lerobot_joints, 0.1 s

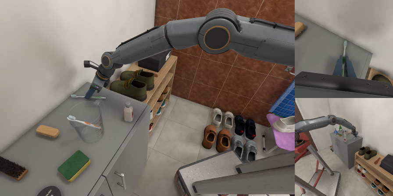R joints -49 79 44 25 25 142, 597 747 818, 22 53 -82, 93 -38 0, 11. Torso joints 718. Camera -87 681 1427, 66 -26 -70, -33 -94 4
{"j1.pos": -49.3, "j2.pos": 79.2, "j3.pos": 43.9, "j4.pos": 24.9, "j5.pos": 25.5, "j6.pos": 142.0, "grip.pos": 8, "t1.pos": 718.5}

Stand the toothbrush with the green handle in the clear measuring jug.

{"j1.pos": -49.3, "j2.pos": 78.5, "j3.pos": 45.2, "j4.pos": 25.5, "j5.pos": 24.9, "j6.pos": 141.3, "grip.pos": 0, "t1.pos": 718.5}
